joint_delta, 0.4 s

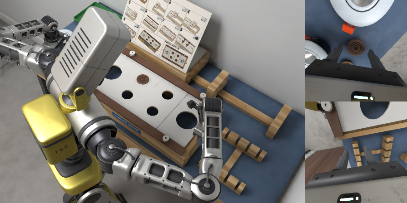R joints 89 59 -84 110 -89 95 -60, 414 -253 1032, 0 0 -100, 93 37 0, 45. L joints 97 125 -116 109 -101 73 -72, 157 560 888, 0 0 -100, -85 -53 0, 76. Torso joints 461. Base. Camera -150 -693 2208, 34 47 -81, 84 -55 3

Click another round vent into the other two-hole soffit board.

L500493479491496480501466 B500500500
